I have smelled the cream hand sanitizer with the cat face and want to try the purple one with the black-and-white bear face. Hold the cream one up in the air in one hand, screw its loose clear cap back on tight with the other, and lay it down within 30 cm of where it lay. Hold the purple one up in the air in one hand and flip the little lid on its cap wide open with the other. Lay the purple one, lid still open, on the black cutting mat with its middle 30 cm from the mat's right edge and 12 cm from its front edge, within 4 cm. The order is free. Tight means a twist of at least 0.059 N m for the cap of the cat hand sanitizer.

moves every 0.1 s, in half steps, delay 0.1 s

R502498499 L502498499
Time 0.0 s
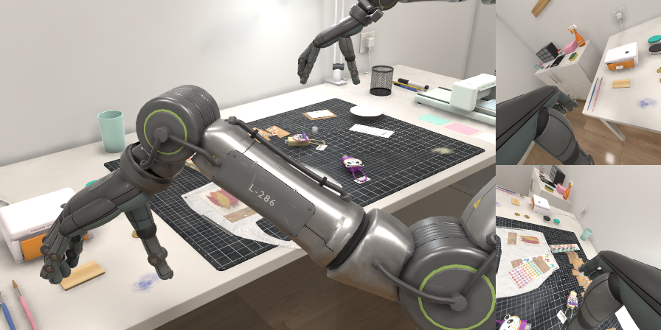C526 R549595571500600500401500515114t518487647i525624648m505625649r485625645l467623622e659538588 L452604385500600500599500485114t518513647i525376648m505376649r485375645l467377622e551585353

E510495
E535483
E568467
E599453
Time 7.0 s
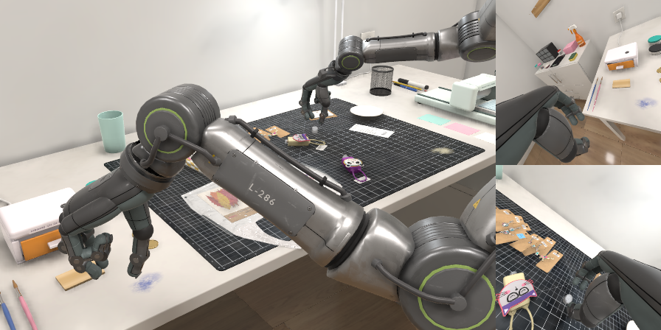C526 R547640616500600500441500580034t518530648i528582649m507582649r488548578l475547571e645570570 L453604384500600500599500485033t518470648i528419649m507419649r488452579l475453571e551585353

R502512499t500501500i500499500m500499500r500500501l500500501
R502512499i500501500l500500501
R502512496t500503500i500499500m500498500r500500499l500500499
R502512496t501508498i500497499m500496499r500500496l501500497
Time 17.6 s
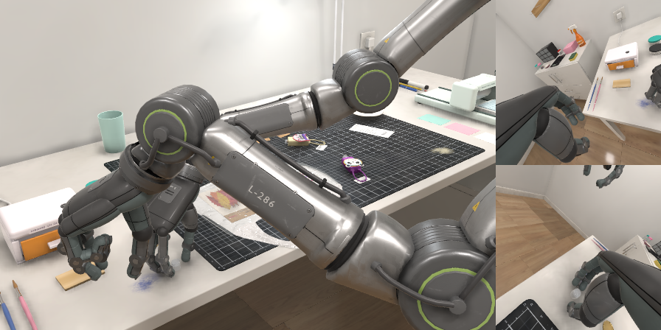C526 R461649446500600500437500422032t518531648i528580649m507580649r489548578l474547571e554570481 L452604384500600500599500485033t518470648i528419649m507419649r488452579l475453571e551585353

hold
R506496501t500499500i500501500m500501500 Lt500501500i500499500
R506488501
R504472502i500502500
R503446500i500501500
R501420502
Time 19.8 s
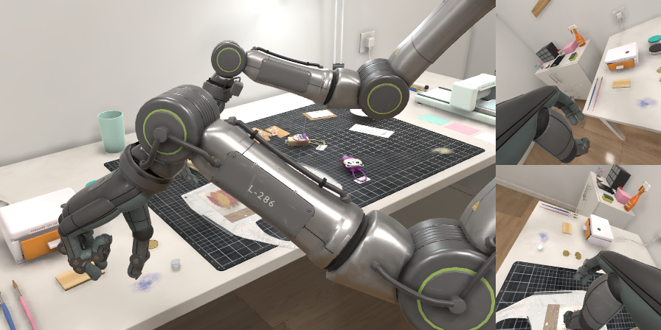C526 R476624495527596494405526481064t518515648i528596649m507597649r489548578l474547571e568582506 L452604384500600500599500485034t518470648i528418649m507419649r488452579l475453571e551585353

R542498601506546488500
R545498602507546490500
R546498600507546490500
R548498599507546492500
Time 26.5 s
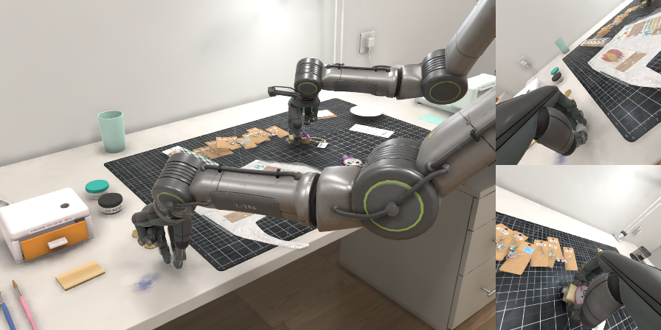C526 R530645593500600500499500600028t519529648i528574648m508576649r489548573l475547566e616588546 L460645446500600500552500415008t518458647i528432650m507432649r488451568l475452562e547577388

R495386494498498501500 L498398494501490494500t502482494i498511496r500498499l500499499
R485384481493494500500r500501497l500500497 L491396492500480493500t503481493m500509496r500498499
R472396466488486501500 L487400490499470488500
R454416447483478501500r500501497l500501498 L485408487500464487500i497511496
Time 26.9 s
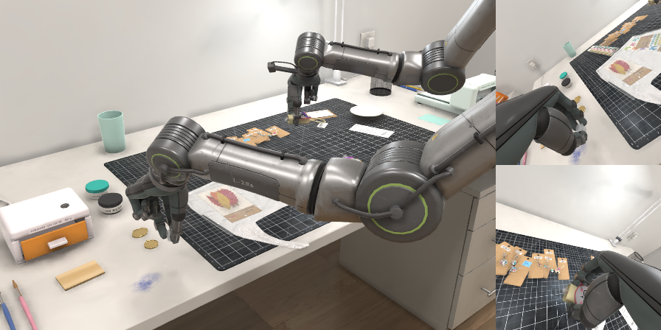C526 R529628591499600499498501600028t519529648i528574648m508575649r488549569l475548563e617584552 L460629446502600500558499418008t518458647i529432649m508432649r488449567l474451561e548578388

R439438430476472501500 L483414485499458486500
R427450417471466502500 L482418483500456487500
R421458409470464503500t500521495i499492498r499502499l500501499 L482422483500454487500
R419462403469462506500 L484424482502454489500
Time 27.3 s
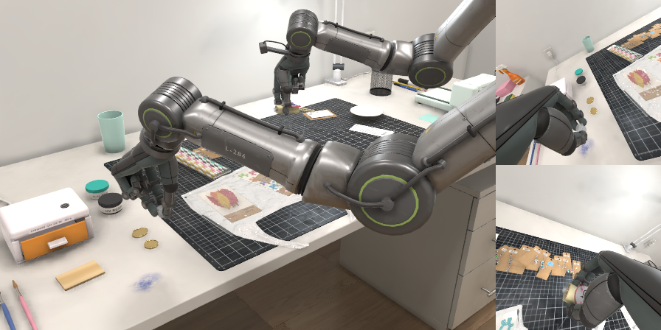C526 R519618580499599486482514597028t519529648i528574648m508575649r488549567l474549561e610581555 L457615443510600502575494434008t518457647i528432649m508432649r488449567l474451561e545576388

R418462399470462507500 L484426482503454490500
R418462396470462510500 L484426482504454492500
R420462395471462512500 L485430481505454494500
R422464394473464513500 L485430481505454496500
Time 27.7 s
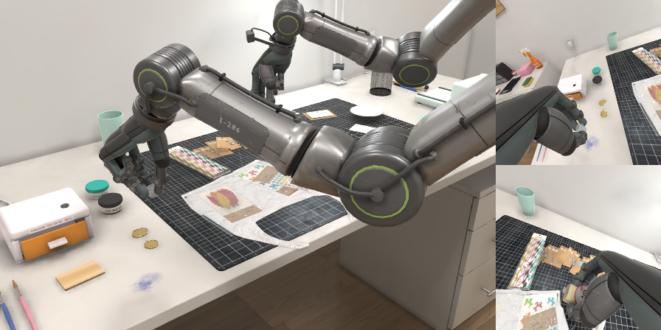C526 R505612563500595469461528588028t518529648i528574649m508576649r488551567l474550561e600579553 L454603441514599507589490456008t518457647i528432649m508432649r488449567l474451561e543573389

R423464393474464515500 L487430483505454496500
R423464393474464515500 L488432481506454498500
R423464390475466517500 L490434480508454497500
R425464389475466519500 L489436478509454498500
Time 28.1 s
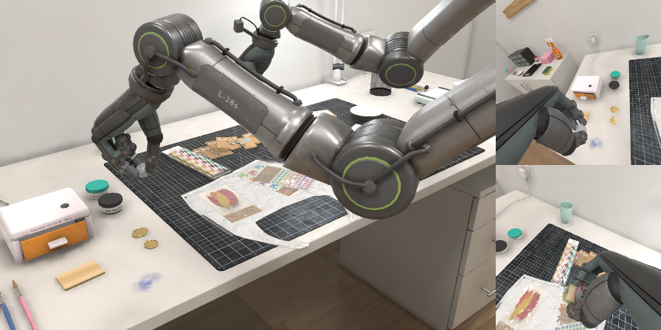C526 R492606545501590455441537572028t518529648i528574649m508576649r488551567l474550561e590578548 L452592439513598514598490481008t518457647i528432649m508432649r488449567l474451561e540571390

R427464387476468521500 L489436478509454498500
R429464388476468521500 L489438478510456500500
R431464387477468523500 L491438479511456502500
R431464387478470524500 L493440478511456502500
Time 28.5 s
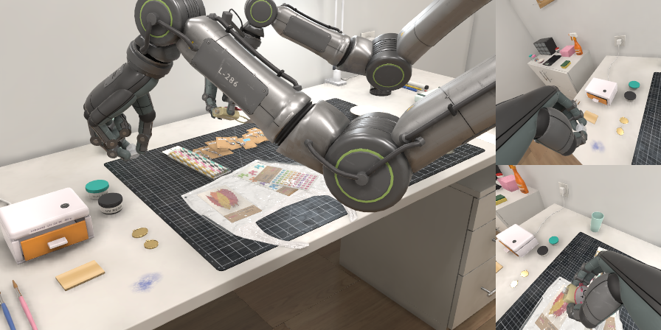C526 R479601526502583444425538554028t518529648i528574649m508576649r488551567l474550561e581577541 L449582436509597523599489506008t518457647i528432649m508432649r488449567l474451561e538569391

R433464385477470525500 L493440478512454503500
R435464386478472527500 L495440476512454503500
R437464385476472528500 L496442475512456503500
R437464382477474530500 L496442475514456505500
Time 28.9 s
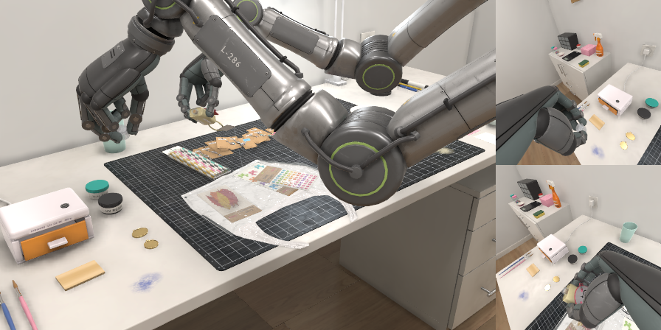C526 R468595507502575434412533535028t518529648i528574649m508576649r488551567l474550561e573576533 L447572433500595531594489531008t518457647i528432649m508432649r488449567l474451561e537567391

R437462382477476530500 L498444474514456505500
R440462382477478530500 L498444474515456506500
R442460381477478530500 L499444473515456506500
R445462381477480533500 L501446474518458507500
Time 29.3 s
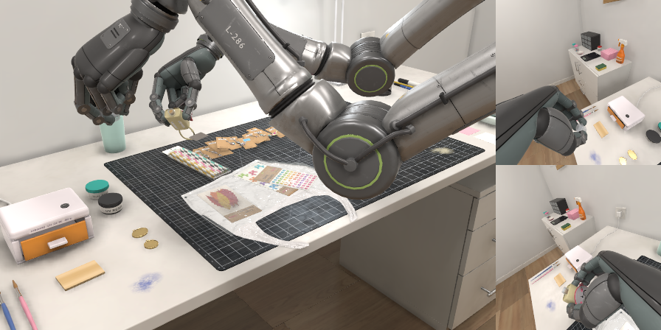C526 R458589487501566425404521518028t518529648i528574649m508576649r488551567l474550561e566575524 L446563429489592538584489553008t518457647i528432649m508432649r488449567l474451561e535565392

R445460381477482533500 L502446473518458507500
R446460380478484534500 L501452474516460508500
R448458379478486534500 L501462479515464506500
R451458379478488534500 L499480488512470506500
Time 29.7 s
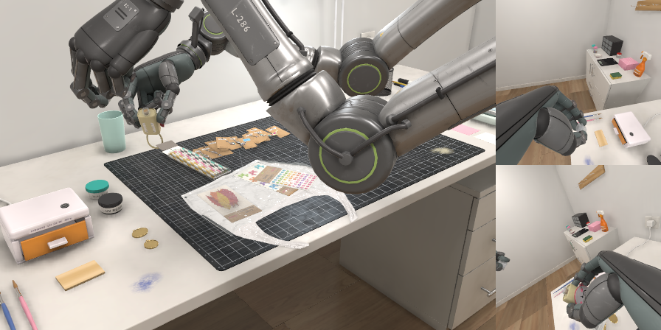C526 R448582468499556417400505505028t518529648i528574649m508576649r488551567l474550561e559573513 L445555425475587542570486570008t518457647i528432649m508432649r488449567l474451561e534563392

R453458380475490534500 L494500499508480504500
R457460384477492533500 L492516509505488504500
R462462394479494529500 L490526513
R469468413484496525500 L491528514t504482494i497512495
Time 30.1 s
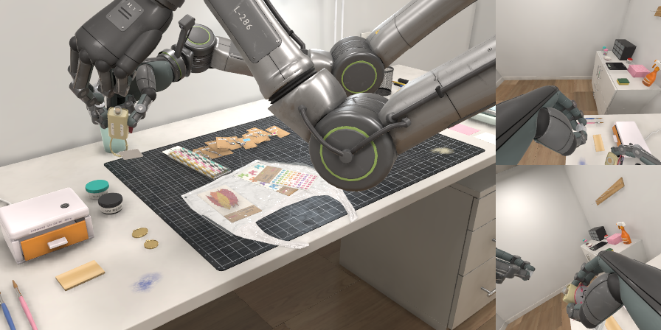C526 R440575448495544410401486499028t518529648i528574649m508576649r488551567l474550561e553569502 L443555425468584543561484577008t518457647i528432649m508432649r488449567l474451561e534563394

R479476436488498517500t502521495 L494522512
R490484460493500510500 L496514508
R497490480
hold
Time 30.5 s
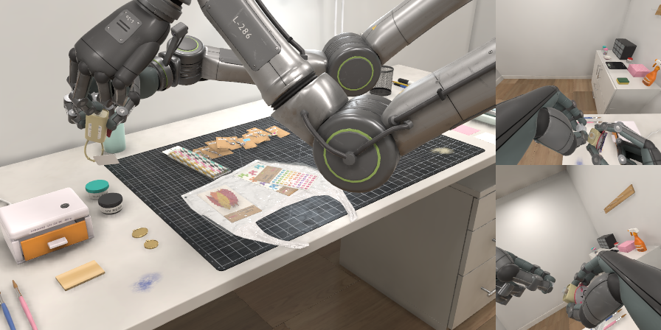C526 R436571437493537407403477498028t519529648i528574649m508576649r488551567l474550561e549565495 L442559427468584543561484577008t519458647i528432649m508433649r488449567l474451561e536564395

hold
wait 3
R506498501
R508498501
hold
